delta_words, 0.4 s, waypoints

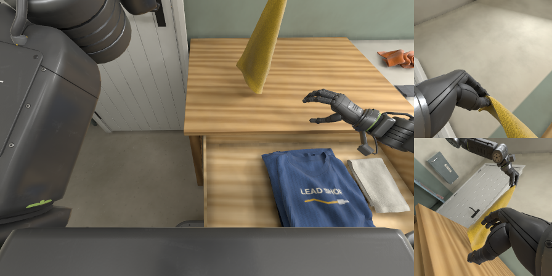R 323 375 342, -55 67 49, -50 -74 45, 63, tips 12 1 105, 18 77 105, 4 77 105, -11 78 102, -23 76 91. L 186 40 550, 30 57 76, -23 82 -53, 0, tips 12 -32 105, 17 -43 106, 4 -41 106, -11 -38 102, -23 -40 92. Base. Head 0 57. Camera 636, 0 84 54, 100 0 0

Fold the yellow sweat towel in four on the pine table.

R right 0 close 1t500500500i500500500m500500500r500500500l499503499 L left 3 up 2 near 3 tipaway 2 tipleft 10t501484495i500510496m500504498r500500500l500499500
